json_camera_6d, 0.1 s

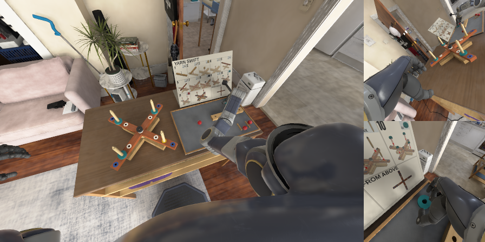R 321 -152 879, -25 27 93, 78 -51 35, 31, tips 15 15 108, 16 79 108, 6 43 75, -10 40 66, -22 39 60. L -559 149 412, 21 22 95, -48 87 -10, 56, tips 15 -11 125, 21 -82 126, 4 -82 125, -13 -83 122, -27 -84 109. Base. Head -19 56. Camera 670, 0 -56 -83
{"right": {"position": [0.321, -0.152, 0.879], "rotation": [-0.573, -0.815, 0.080, 0.781, -0.515, 0.354], "gripper": 0.031, "thumb": [0.015, 0.015, 0.108], "index": [0.016, 0.079, 0.108], "middle": [0.006, 0.043, 0.075], "ring": [-0.010, 0.040, 0.066], "little": [-0.022, 0.039, 0.060]}, "left": {"position": [-0.559, 0.149, 0.412], "rotation": [0.853, 0.435, -0.289, -0.477, 0.873, -0.095], "gripper": 0.056, "thumb": [0.015, -0.011, 0.125], "index": [0.021, -0.082, 0.126], "middle": [0.004, -0.082, 0.125], "ring": [-0.013, -0.083, 0.122], "little": [-0.027, -0.084, 0.109]}, "base": [0.000, 0.000, 0.000], "head": [-0.329, 0.976]}

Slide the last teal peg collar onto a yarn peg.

{"right": {"position": [0.322, -0.142, 0.892], "rotation": [-0.573, -0.816, 0.079, 0.781, -0.515, 0.353], "gripper": 0.025, "thumb": [0.016, 0.020, 0.107], "index": [0.017, 0.074, 0.108], "middle": [0.006, 0.043, 0.075], "ring": [-0.010, 0.040, 0.067], "little": [-0.021, 0.040, 0.059]}, "left": {"position": [-0.559, 0.149, 0.412], "rotation": [0.853, 0.435, -0.289, -0.477, 0.874, -0.095], "gripper": 0.056, "thumb": [0.015, -0.011, 0.125], "index": [0.021, -0.083, 0.126], "middle": [0.004, -0.082, 0.125], "ring": [-0.013, -0.083, 0.122], "little": [-0.027, -0.084, 0.109]}, "base": [0.000, 0.000, 0.000], "head": [-0.327, 0.975]}
